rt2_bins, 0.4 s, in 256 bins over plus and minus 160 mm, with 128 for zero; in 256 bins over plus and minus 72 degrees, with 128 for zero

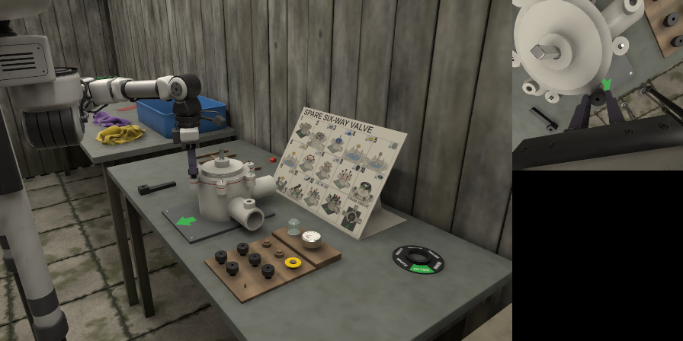R 562 -1 928, 0 0 -100, -51 -86 0, 27. Base. Camera 50 -892 1310, 60 72 -37, 76 -65 -3

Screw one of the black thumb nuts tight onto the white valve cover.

0 128 128 128 128 128 147 158 128 128 128
